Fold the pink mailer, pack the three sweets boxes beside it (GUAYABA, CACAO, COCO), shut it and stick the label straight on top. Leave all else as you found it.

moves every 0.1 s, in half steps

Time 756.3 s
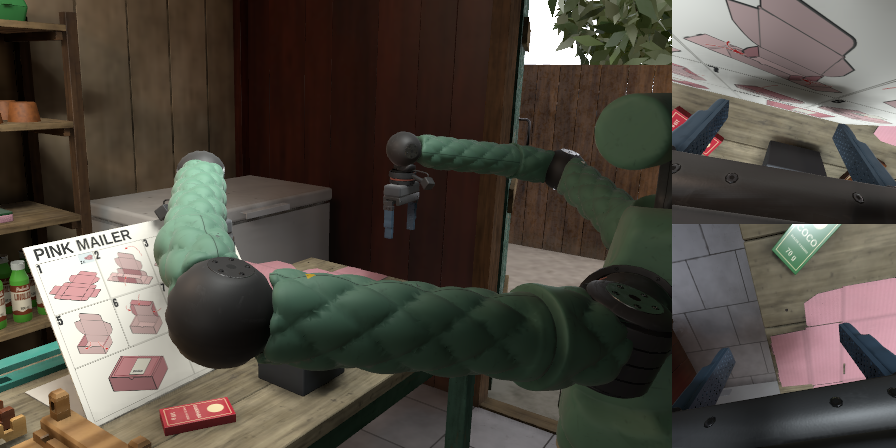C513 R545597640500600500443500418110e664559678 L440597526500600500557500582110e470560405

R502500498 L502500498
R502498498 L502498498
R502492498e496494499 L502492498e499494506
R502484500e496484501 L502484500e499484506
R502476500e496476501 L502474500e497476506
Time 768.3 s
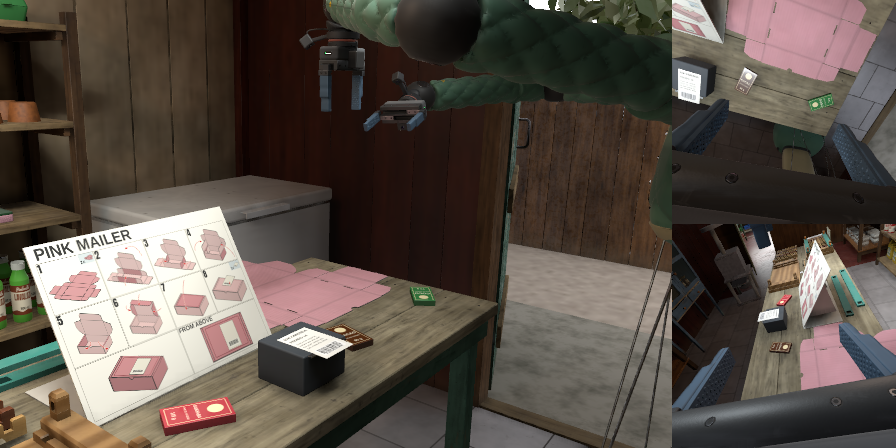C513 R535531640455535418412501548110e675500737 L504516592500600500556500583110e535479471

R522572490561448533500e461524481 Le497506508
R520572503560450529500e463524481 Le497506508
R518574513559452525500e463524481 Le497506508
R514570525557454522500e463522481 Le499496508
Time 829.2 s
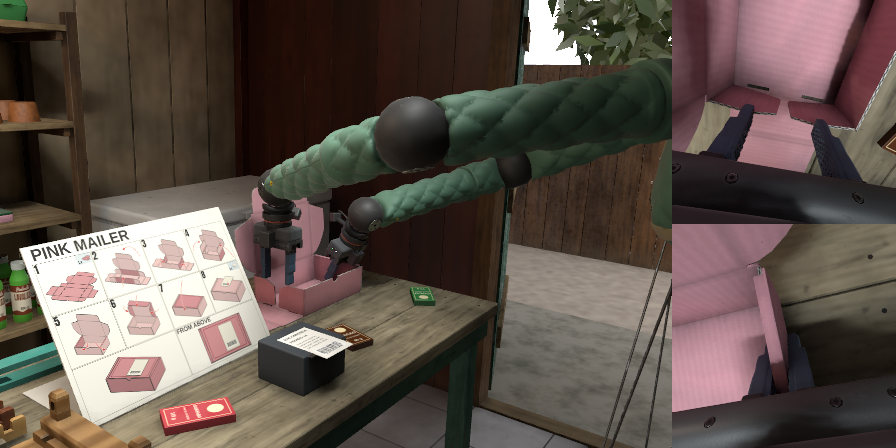C513 R500629640461587531562500578010e629559683 L469614591500600500578500437061e530519488

R495524507510498512510 L511480494500472498500
R493514507508498512508 L514476492500466498500
R495508505505498507500 L515480495500466498503
R502508502497500495500 L513484494500466498500e498490498
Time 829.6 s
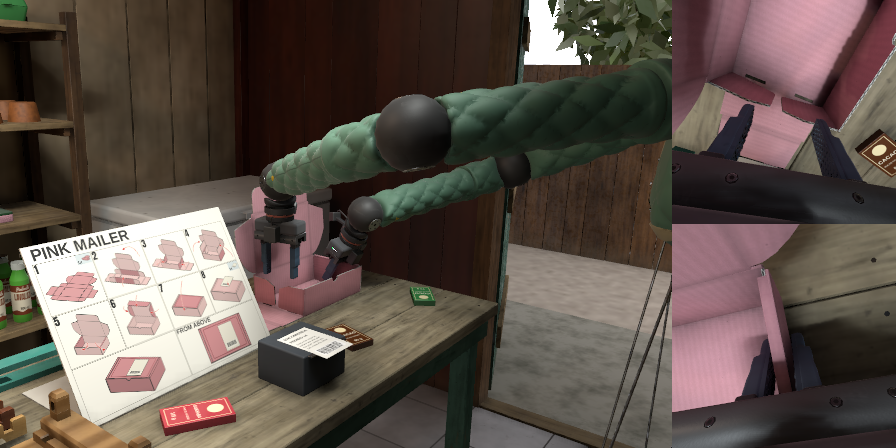C513 R499628640460587530561500579017e629559684 L471610590501600501590500455061e530518485

R511508496487500481500 L511488496500466498500
R516506493480500474500 L510492500500466498500
R518500489480500474483 L510494502500466498500
R514498490486500485500 L510496502500466498500
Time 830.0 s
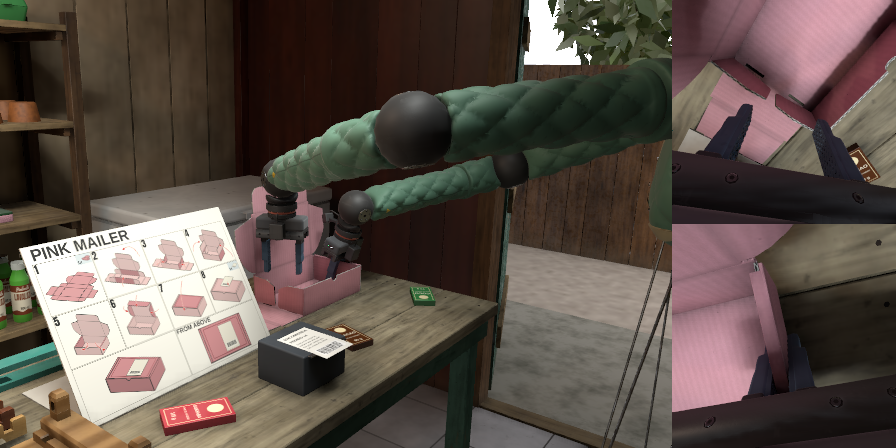C513 R501629639475595519561500579009e627558682 L473608590502600501598498478064e530517483

L508500501500466498500
R504504499498500498500 L506502503498466498500
R506504503 L506502503498466498500
R517504517 L506502503500468500500e498504510
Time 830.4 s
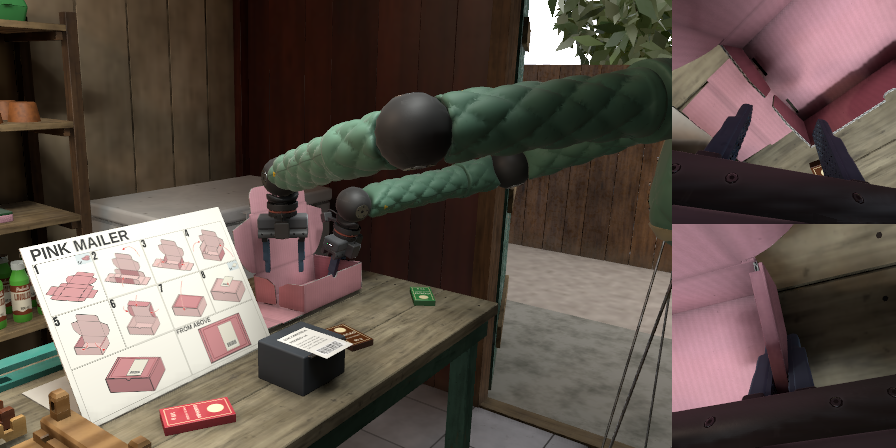C513 R502629638478596517561500579009e627558681 L473608590503600501600497503064e530517483

R533504534 L506504503500468500500
R541504544 L505502505500466498500
R541504546 L505504505500466498500
R539504545 L503504505500466498500e498506512
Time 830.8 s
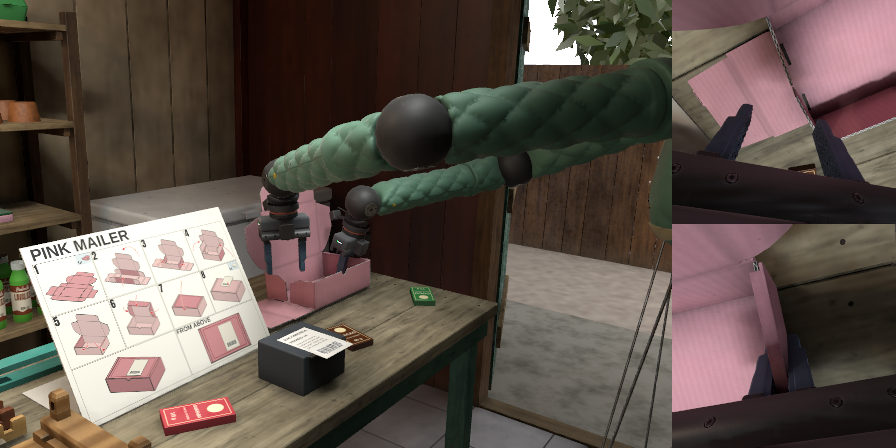C513 R508629646478596517561500579009e634559690 L474608591504600502596496527064e531518483

R539504543 L503506505500466500500
R541504546 L503508505500466500500
R539504543 L506510503500466498500
R539504545 L504512503500466498500e498508514
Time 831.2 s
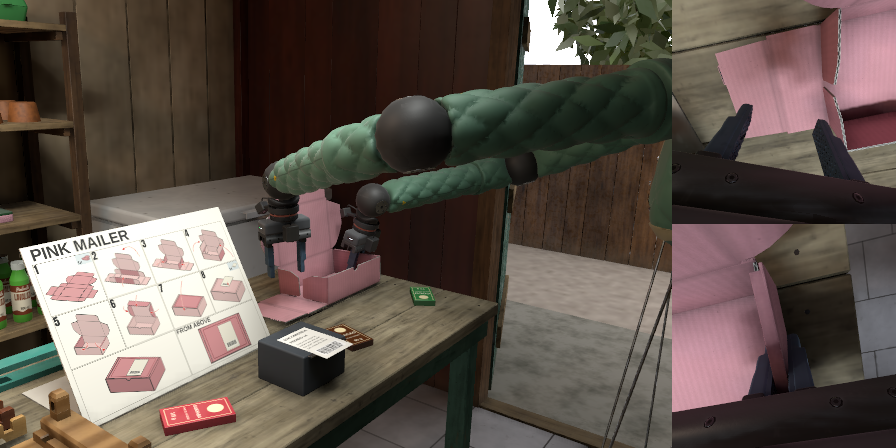C513 R515629653477596517561500579009e641559698 L474610592504600503588495547064e531519484

R541504546 L503514505500466498500e497508516
R541504546 L503522507500466500500e497510518
R539506543 L503532505500466500500
R525508529 L501548504500468498500
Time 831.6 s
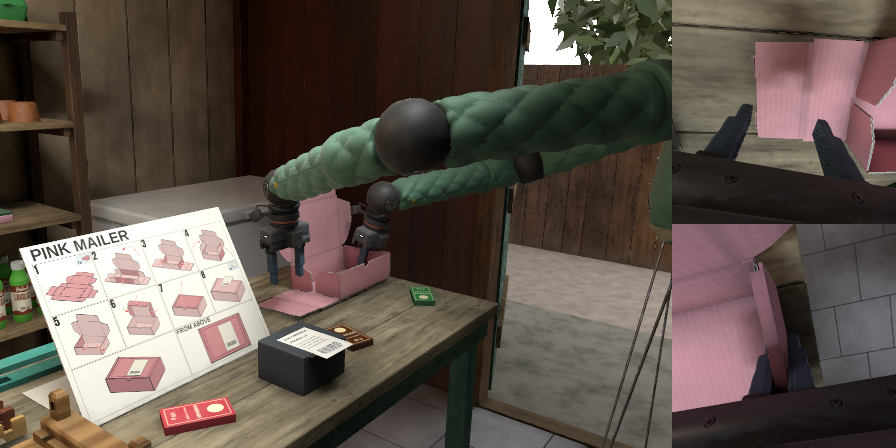C513 R523629663477596517561500579009e649559706 L475615593504600504572494569064e530520485

R512512512 L501560506500470498500
R504518503 L503568505500480500500
R504520503 L504560503
L504536503
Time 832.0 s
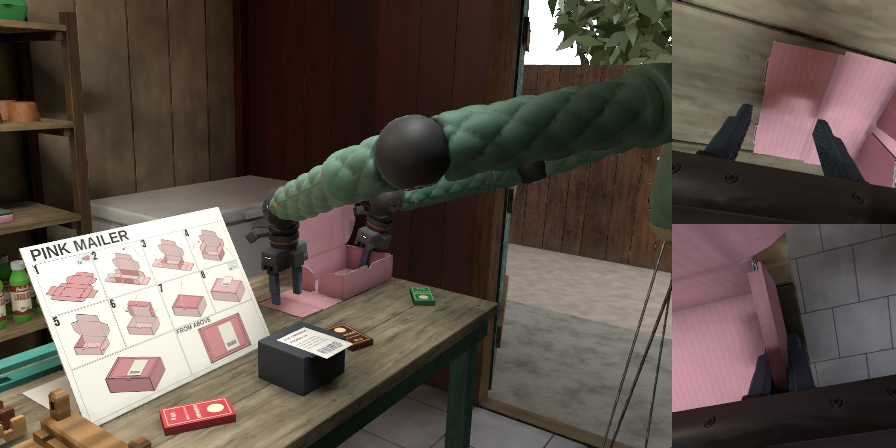C513 R524630664477596518561500579010e650559706 L475627594504600505561493579064e531527488

R504514503 L502512502
hold
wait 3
L502498500
L502496498
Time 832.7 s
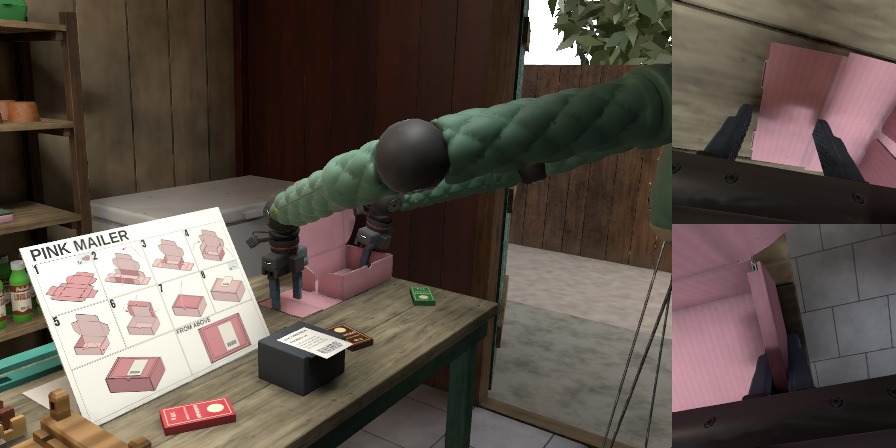C513 R524630664477596518561500579009e650560706 L475629594504600505561493579064e531527489

hold
hold
hold
L504506501500498500500
L504514499e501504508
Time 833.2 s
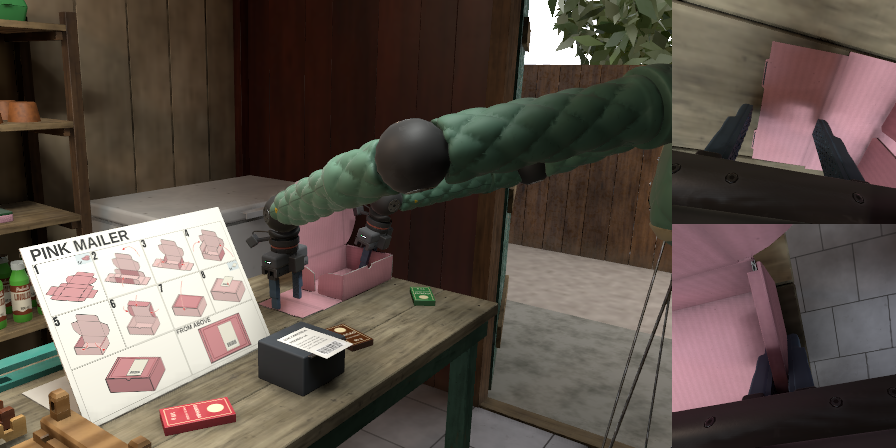C513 R524630664477596518561500579009e650560706 L475629594504600505561493579064e531527489

R504512503 L505518497e500506510
L504516499e500508510
L509510506e500508510
L514504513
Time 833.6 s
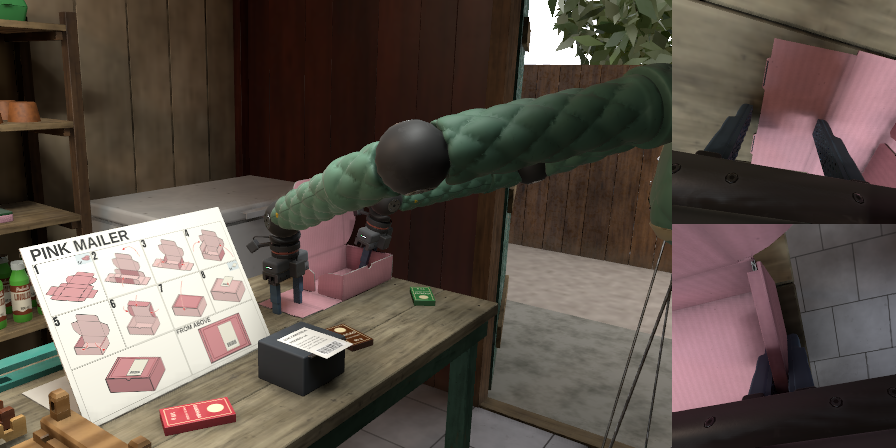C513 R524630664478596517561500579009e650559706 L475631593504600505561494579066e531528489

L516504515
L516502515
L512498512502500498500
L508492510
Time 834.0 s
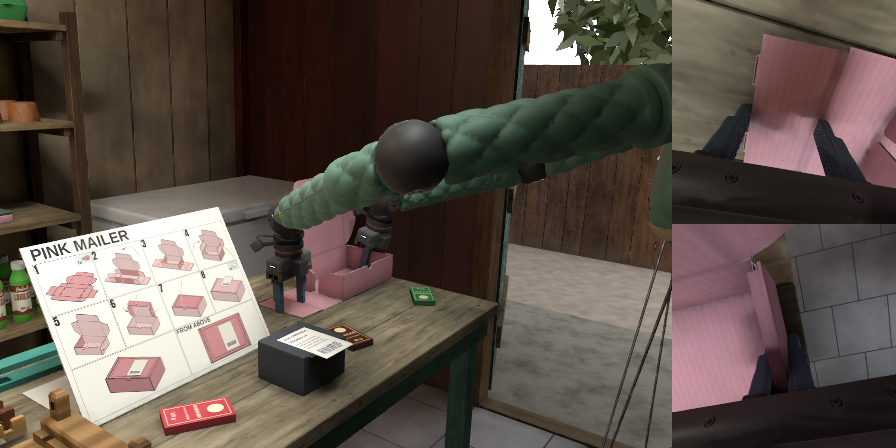C513 R524630664478596517561500579009e650559706 L477631595503600504560494580066e531528490

L508482510
L508472510
L510468512
R502512500 L513466517
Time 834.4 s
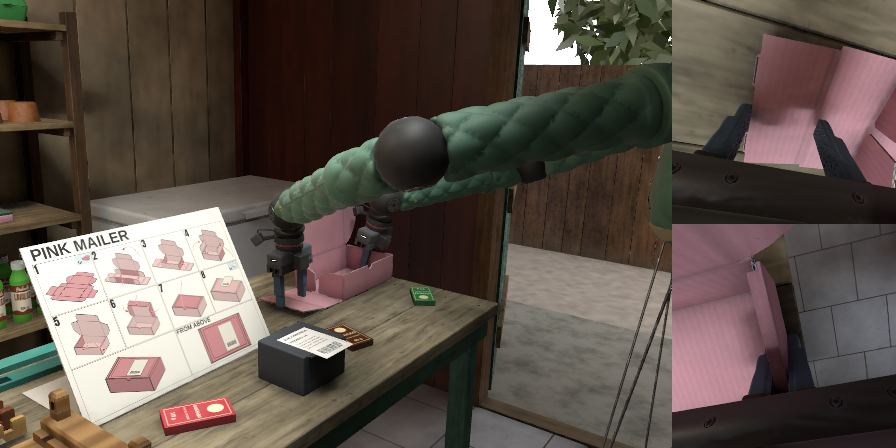C513 R524630664478596518561499579009e650559706 L477627595504600505560494580067e531526489

L517464519
L520462524e497484508
L523464530
L528468535
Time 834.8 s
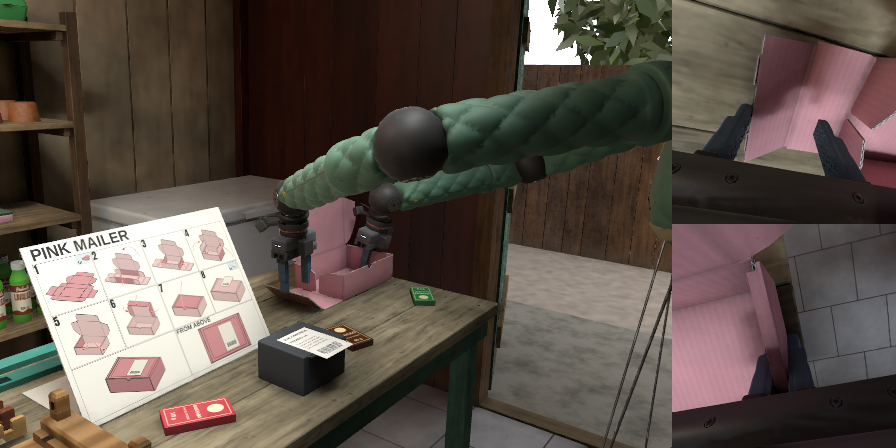C513 R524630665478596517561499579009e650559706 L480619599503600504560494580066e530522489

L531474540
L533482542505500497506
L535494545516500489500
L535504545528500481515
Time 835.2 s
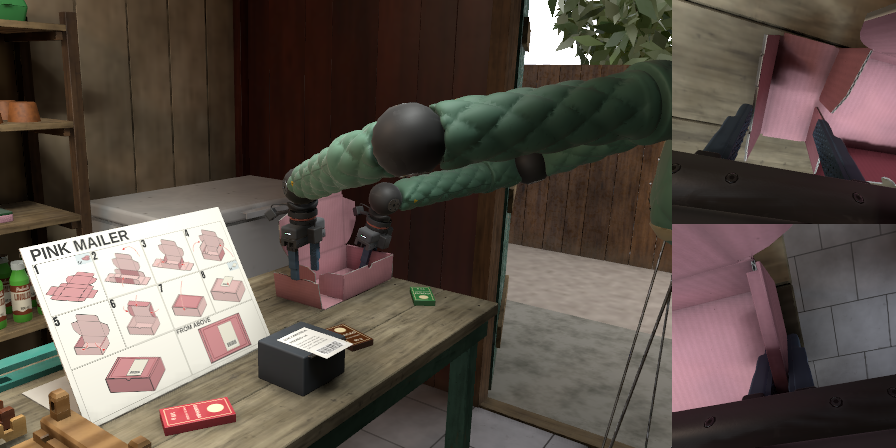C513 R524630665478596517561499579009e650559706 L486614607506600508560490580071e530522491

L537514545533500475500e507538497
L537528545535502474504
L531540540537502472500
L519548522535500476493
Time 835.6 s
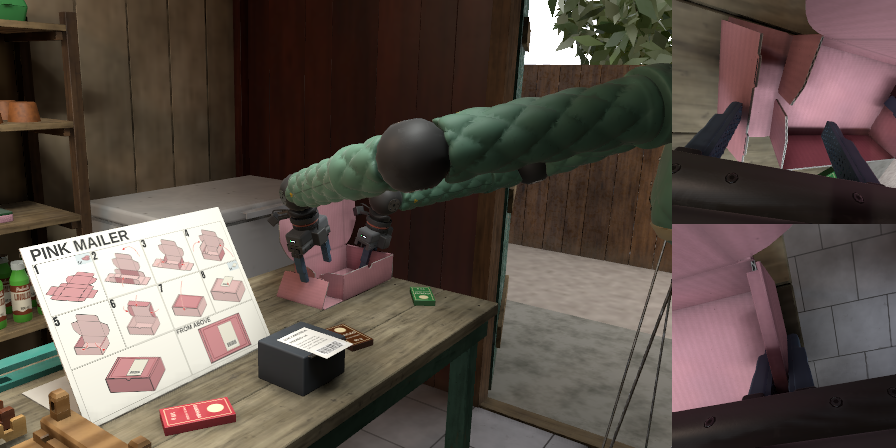C513 R524630665478596517561500579009e650559706 L492617615522593528556464574084e531530490

L502510500514500490500
L483484473490500508466
L464480451479500517500e492462499
L454498437480500519467e495470491
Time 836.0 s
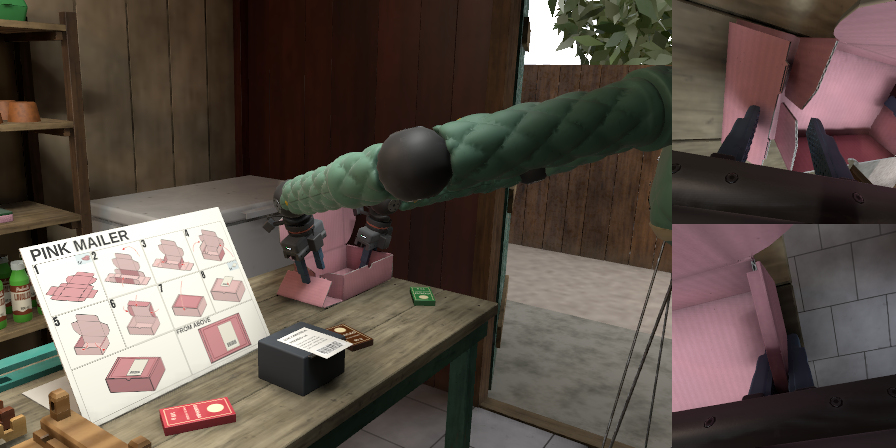C513 R524630665478596517561499579009e650559706 L489617611521594528556465575050e531529488

L453528435489498518500e504492478
L461550444499496516500e508514475
L477540468502496511500e507514485
hold
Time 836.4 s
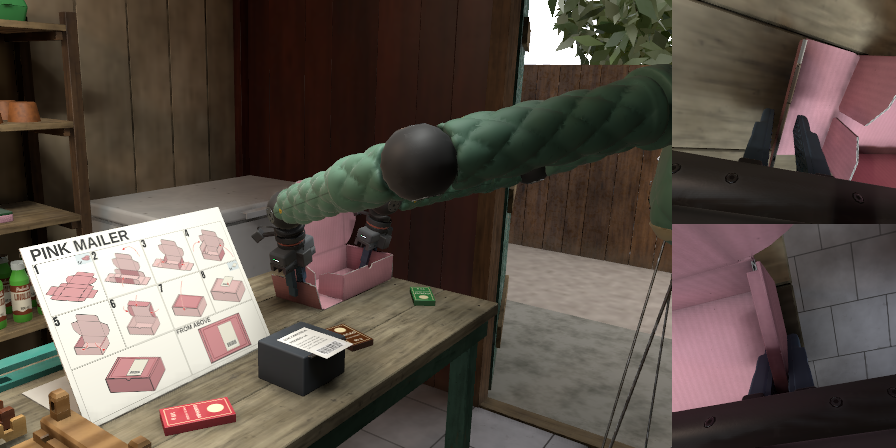C513 R524630665478596517561499579009e650559706 L480624599511596524558474577022e533529482

hold
L502498502500500500478
L502500500
hold
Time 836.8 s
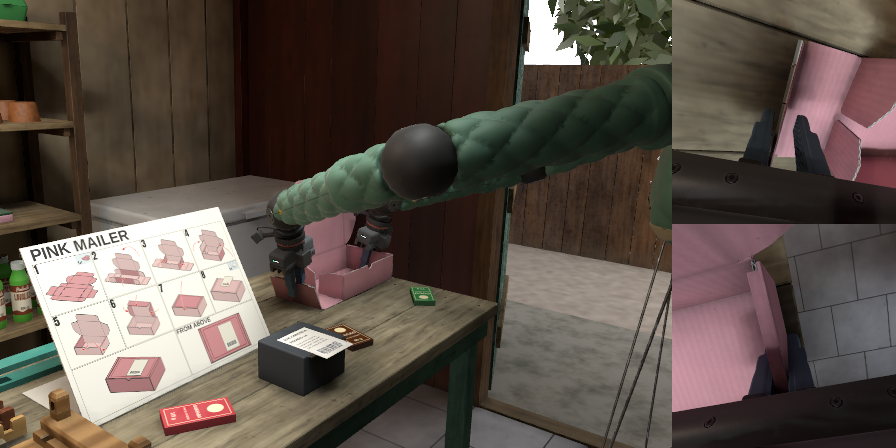C513 R524630665478596517561499579009e650559706 L480624600510596525558474577016e533529482

hold
hold
hold
L502496500497500504500
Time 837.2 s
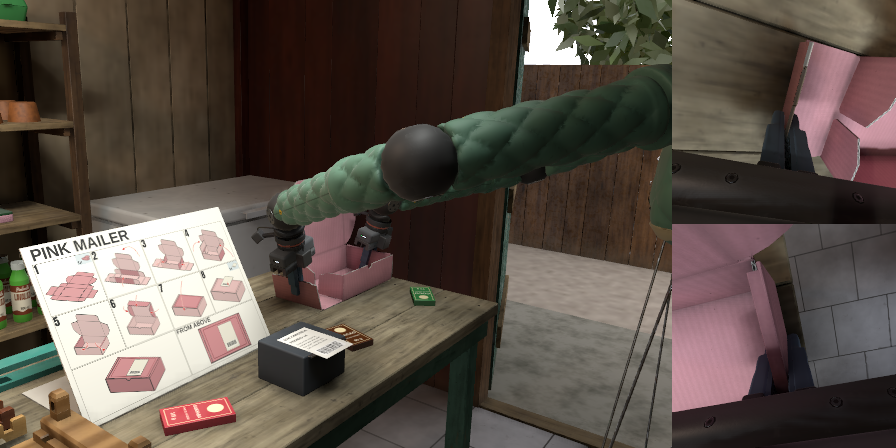C513 R524630664478596517561500579009e650559706 L480624600510596525558474577002e533529482

L505478505488500510500
L512456512479500517500
L519446522474500522500
L523448530472500521500
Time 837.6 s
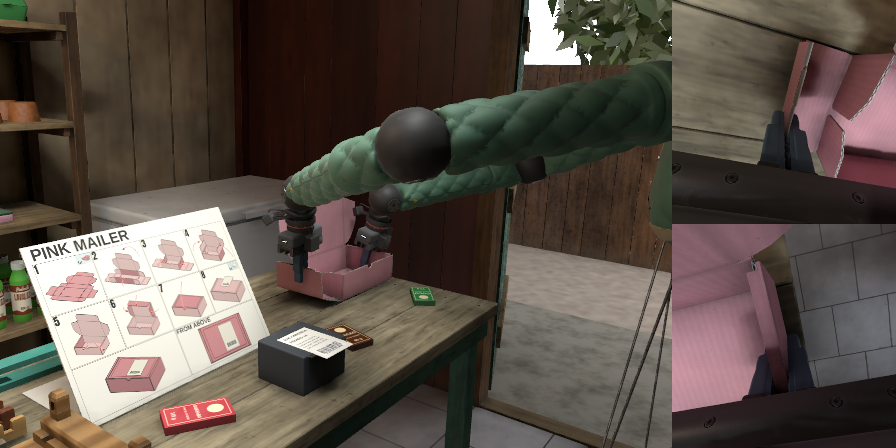C513 R524630664478596517561500579009e650559706 L482616602498600509560494580002e531523486

L528454537472500521500e482458566
L531460540474500522512e486466569
L523474529483500513500e491480549
L512490512493500505500
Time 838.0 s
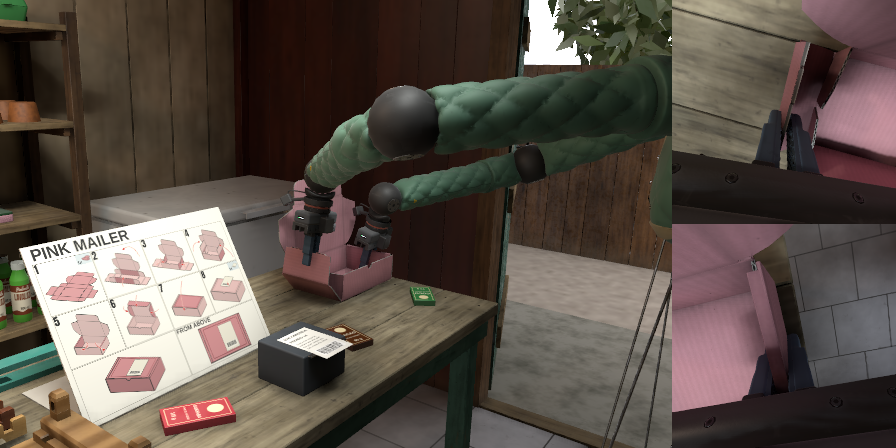C513 R524630664478596517561500579009e650559706 L487609608486599493560514579015e528515497

hold
L502500498502500498516
L495508491514500490500
L489516482524500482513
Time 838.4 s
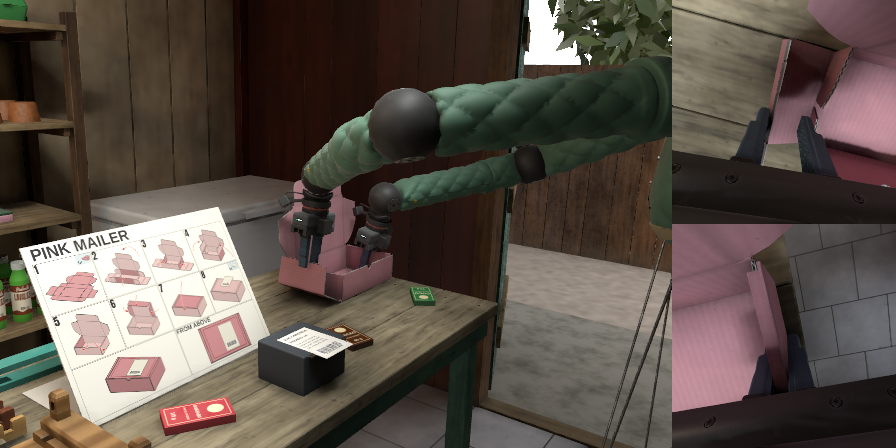C513 R524630664478596517561500579009e650559706 L486611607490599498560507580040e528516495

L484522473530500477500
L484522477533500475514
L489524482531502475500
L494524491528504479500
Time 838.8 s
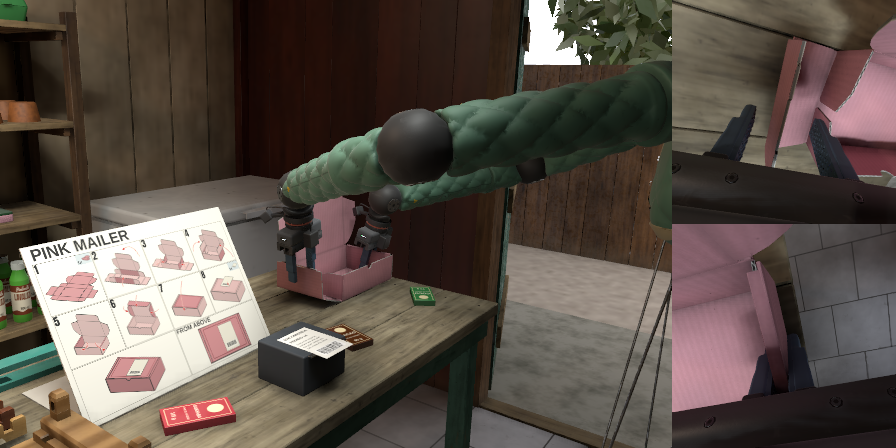C513 R524630664478596517561500579009e650559706 L483615603508598520560479577058e531523484

L497516493519502487500
hold
hold
L504500503500500500500
L504500503502500498511
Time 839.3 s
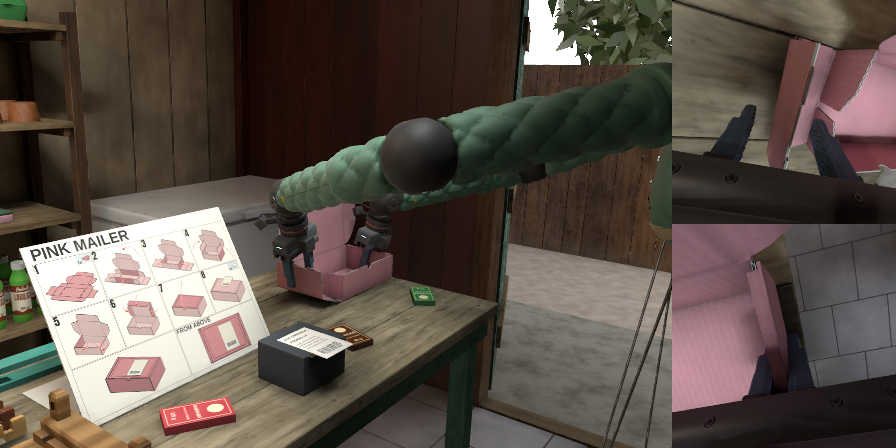C513 R524630664478596517561500579009e650559706 L482617602511596526559473576058e532526481

L506502503510502492500
L507504505519502485519e505520497
L507506505524502482500
L507506507525502482518
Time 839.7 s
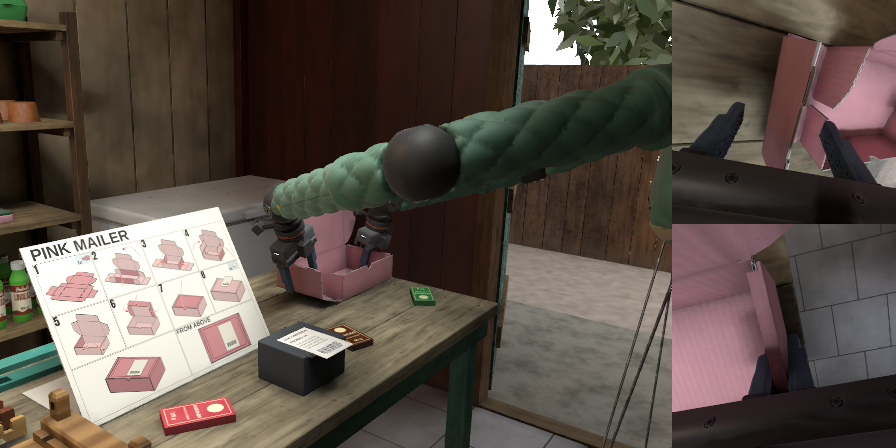C513 R524630664478596517561500579009e650559706 L483617603520591536557460571080e533529480

L510510510528502479500
L512512514530502477500
L510516514530502477500
L508518514528502479490
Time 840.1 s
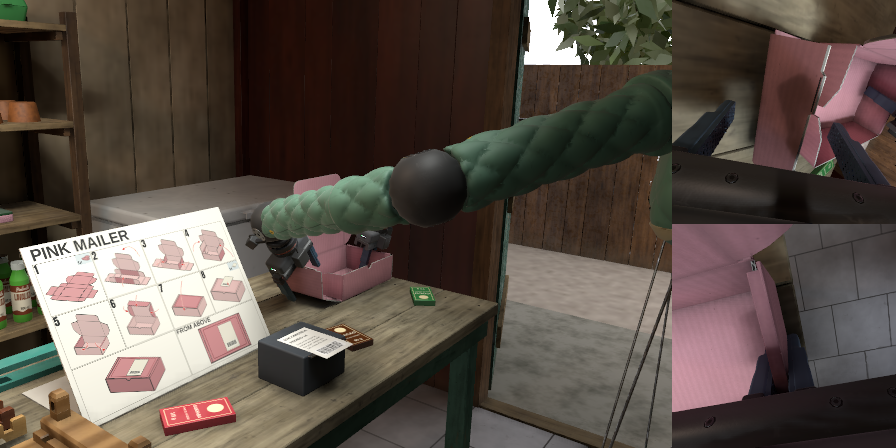C513 R524630664479596517561500579009e650559706 L485620606534578553550437560098e536539479

L513516519519502485500e507538519
L520508526509500494500e500518520
L518488524508500499500
L514468515513500498500
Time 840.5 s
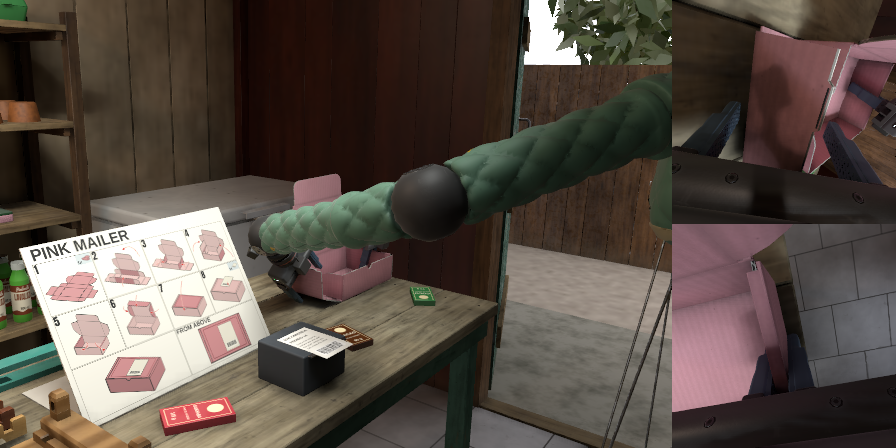C513 R524630664479596517561500579009e650559706 L487621610540569560546428552088e537544480

L513456508521502496500
L516452513530504493500
L519456520534504492500
L522462526536504492500
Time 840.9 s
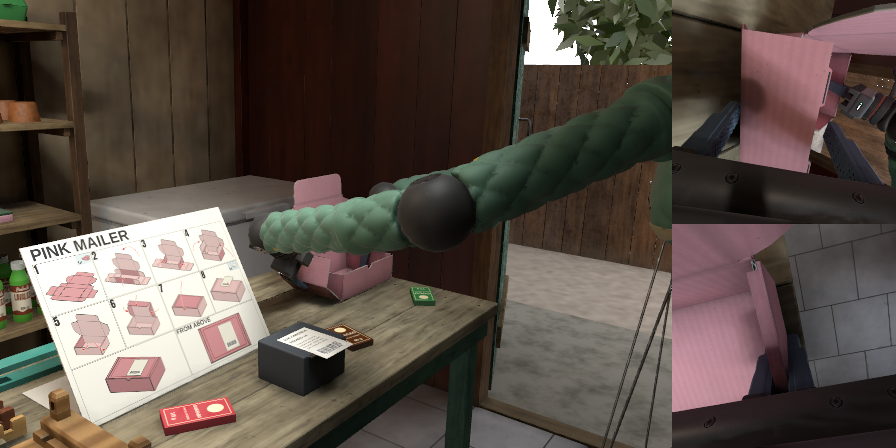C513 R524630664478596517561500579009e650559706 L490612612544555571544418537088e540548476

L525476531533506496500e510536512
L525488531529506497500
L519496522
L508500510506500499500
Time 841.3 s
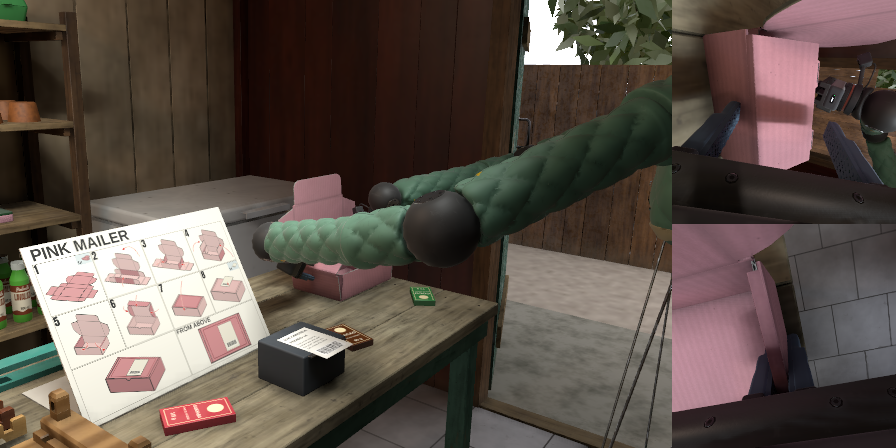C513 R524630664479596517561500579009e650559706 L494609618547541578543412520088e542553477

L504498503
L504500501502500498470
hold
L504500501500500500500
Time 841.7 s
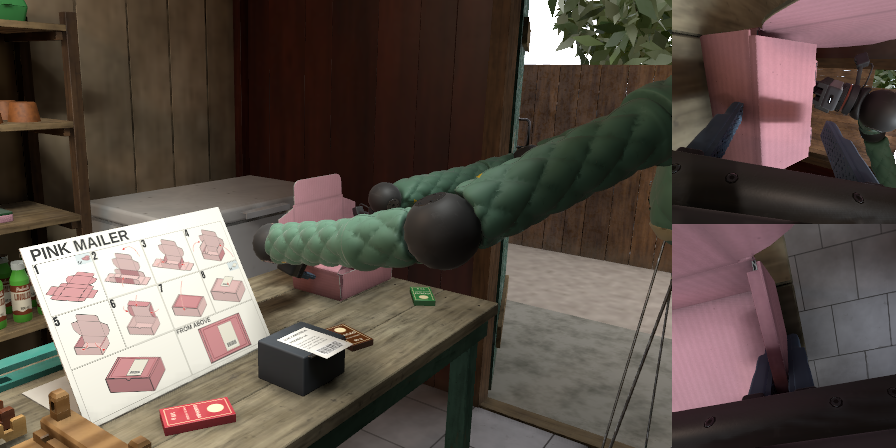C513 R524630664479596517561500579009e650559706 L494609618547539579542411519072e542554477

hold
L502500502498500502497
L501506506490496510500
L500510510482492521500
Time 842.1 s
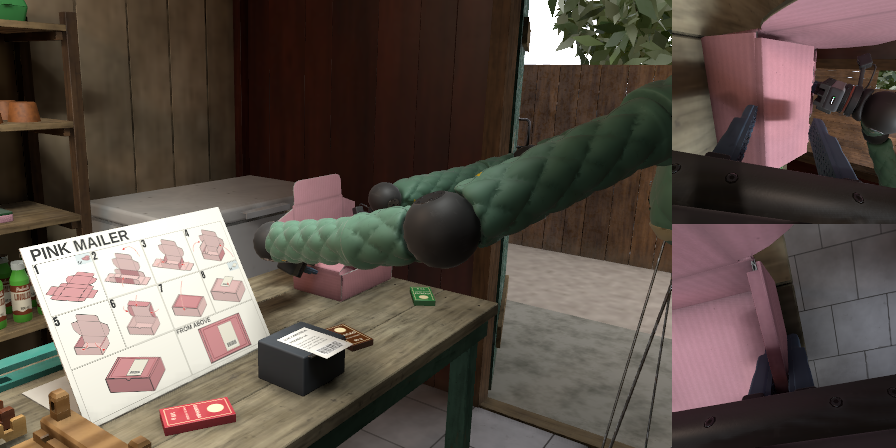C513 R524630664479596517561500579009e650559706 L494609618545543578544413522055e541553477

L498510512477490528500
L498510512477490528495
L498510512477490528500
L498512510477488528500e480450509
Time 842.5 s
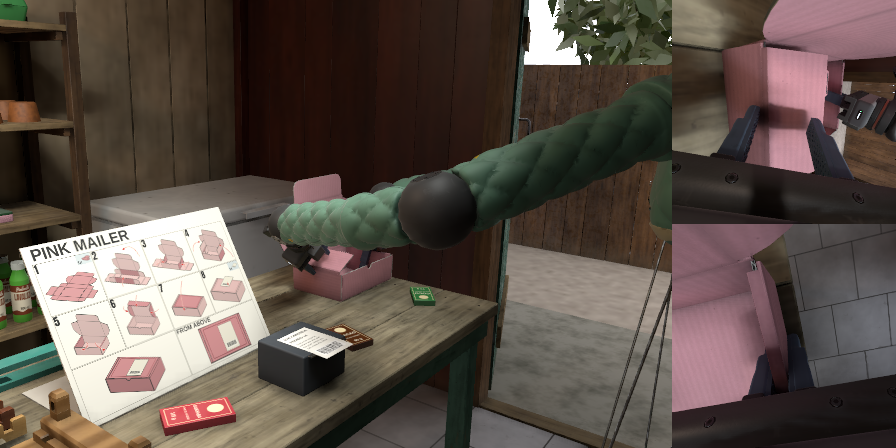C513 R524630664479596517561500579009e650559706 L493611621529563572558429539051e539545476

L499512508478488531500
L497512508478488531496
L499512508478486531500
L497512508480486531497
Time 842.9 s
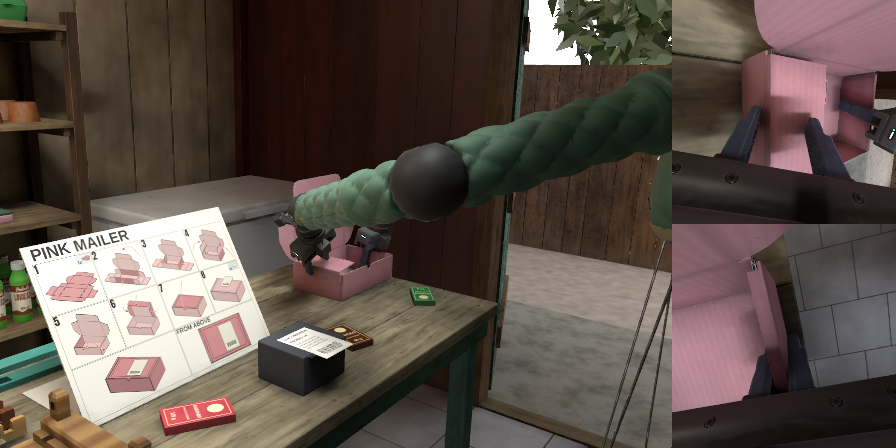C513 R524630664479596517561500579009e650559706 L492614622508578563567449555047e535534477

L497512508482486531500
L497510508482484531497
L495508507486484532500
L495510505488484532495e494496523
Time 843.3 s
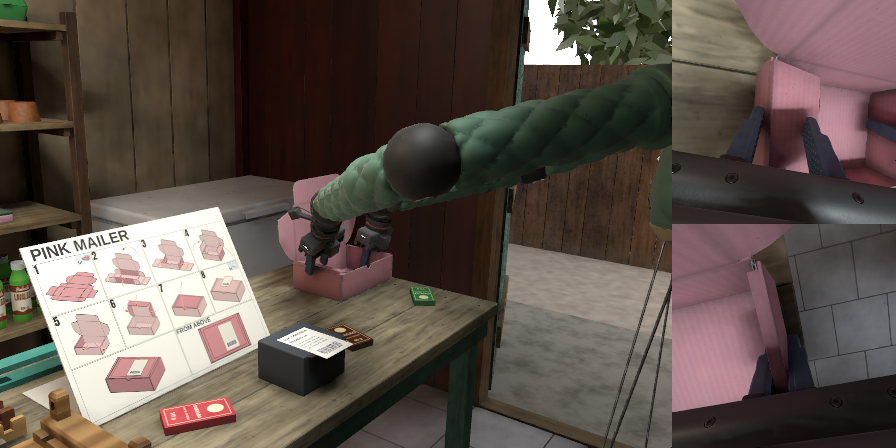C513 R524630664479596517561500579009e650559706 L491616623483583553569472567041e533528480

L493512503490484533500e496506522
L493514505492482535494e498518524
L491516505492482531500
L493520503492484525491
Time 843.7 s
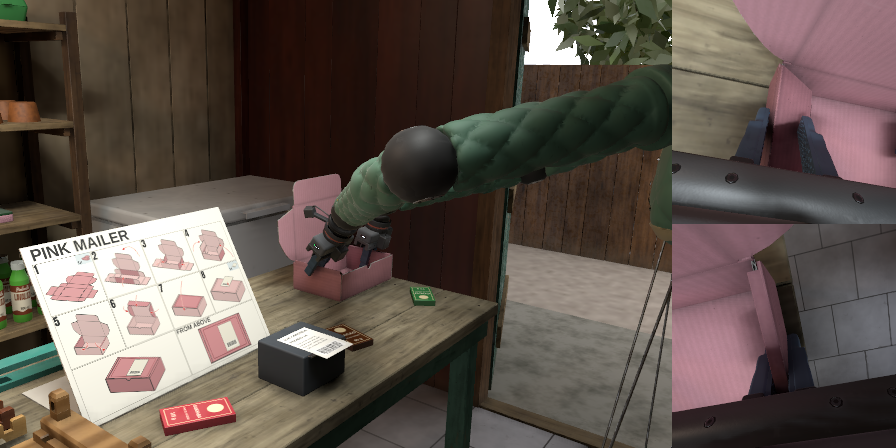C513 R524630664479596517561500579009e650559706 L489618624459580544565491576031e533530483

L492522499491488517500
L496526497494492509490
L495526493
L495532491498498500490
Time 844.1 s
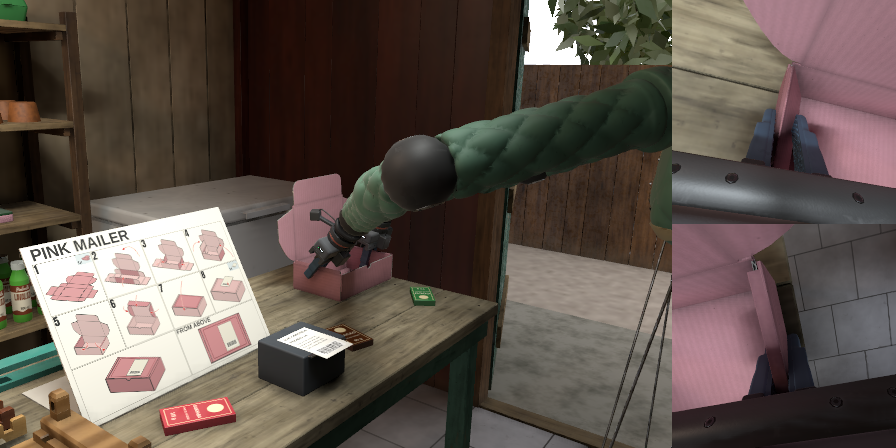C513 R524630664479596517561500579009e650559706 L487621623449577539561500580018e533534485

L495534491498500500491
L497534493498500500493
L499528496498498500488
L500524498496498497500
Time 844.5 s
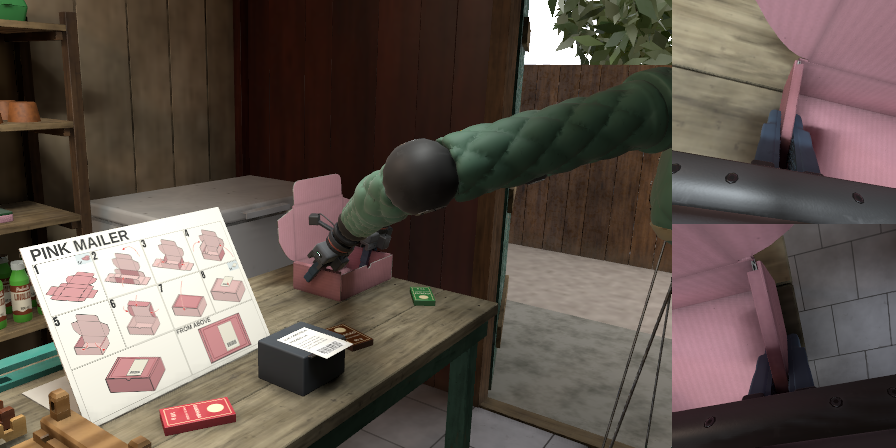C513 R524630664479596517561500579009e650559706 L487623622449577540561499579009e533535485

hold
hold
hold
hold
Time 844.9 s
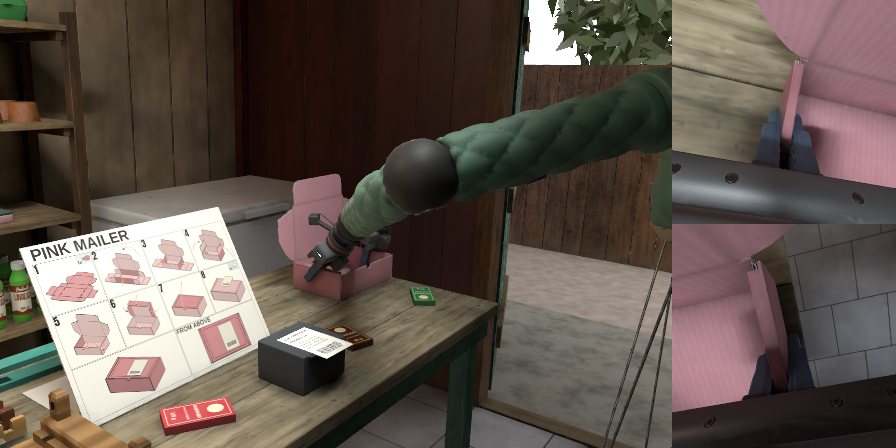C513 R524630664479596517561500579009e650559706 L487623622450577539561500579009e533535485

L500528498498498498506
L500534498
L500540498
L502536498498498498506
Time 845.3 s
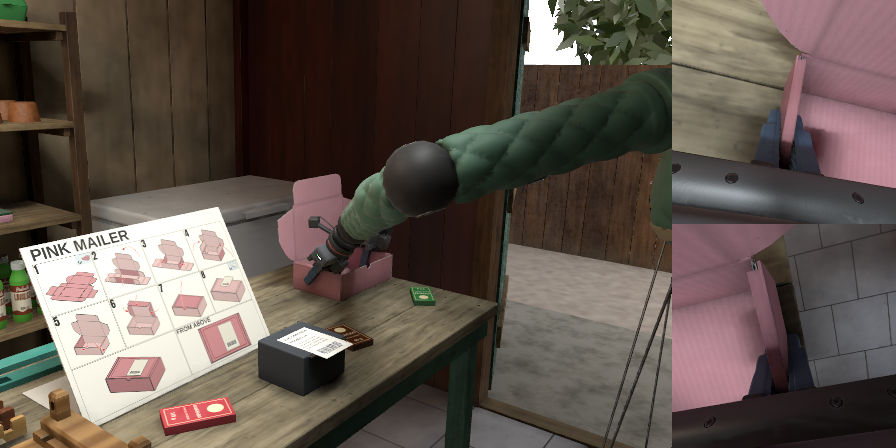C513 R524630664479596517561500579009e650560706 L487625622450577539561500579009e534536486

L502536498
L502536498
L502536498
L500538498e501516514
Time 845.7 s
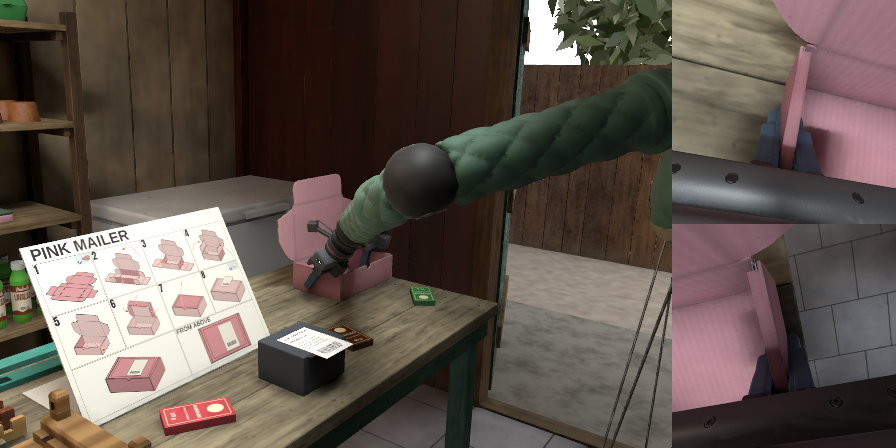C513 R524630664479596517561500579009e650559706 L487628622451579538561500580010e533537487

L500540500e504520511
L500542500
L498546500
L498546500
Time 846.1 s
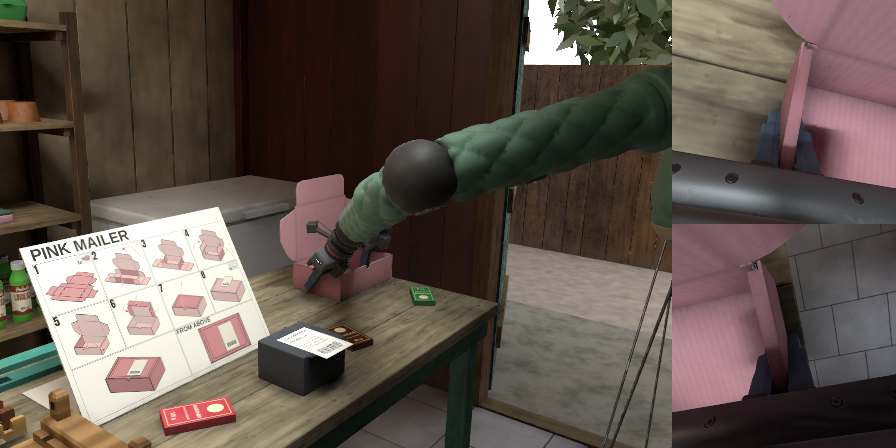C513 R524630664479596517561500579009e649559706 L487628622452580536561500579010e533536488

L498546500
hold
hold
hold
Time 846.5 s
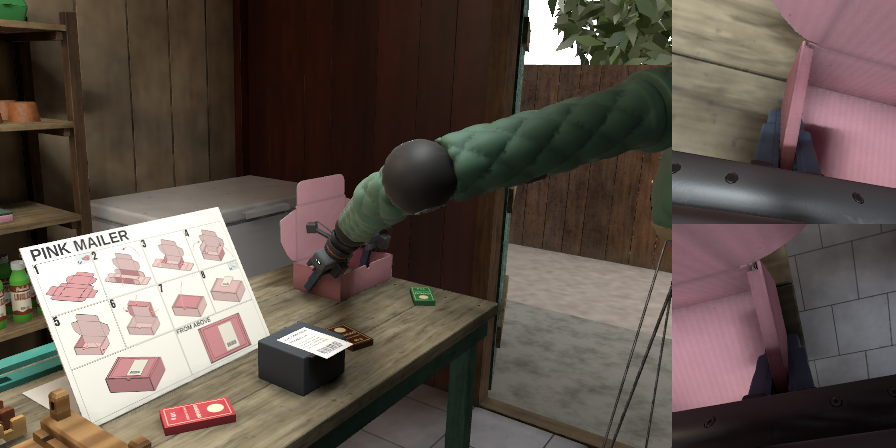C513 R524630664479596517561500579009e649559706 L487629622453580536561500579010e533536488

hold
hold
R500502500500500500500
hold
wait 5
